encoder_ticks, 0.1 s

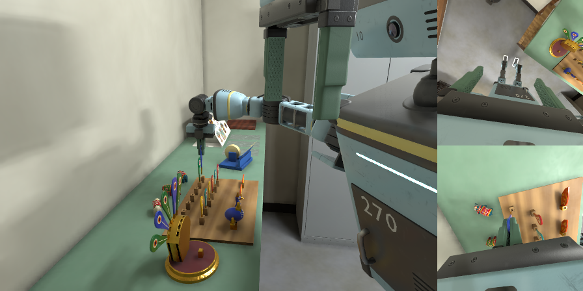R joints 131 84 -113 52 87 -88 -101, 348 -788 149, -2 -10 -99, -93 36 -1, 3. L joints 150 23 -80 88 -50 114 -103, 365 94 486, 0 0 -100, 0 -100 0, 110. Torso joints 463. Base. Camera 503 379 525, -18 -94 -28, -98 20 -1
3538,3000,758,2645,3040,1045,902,3,3754,2312,1137,3049,1476,3342,877,110,463,0,0,2048

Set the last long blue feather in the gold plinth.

3547,2950,792,2603,3055,990,904,0,3753,2311,1136,3047,1475,3342,875,110,463,0,0,2048
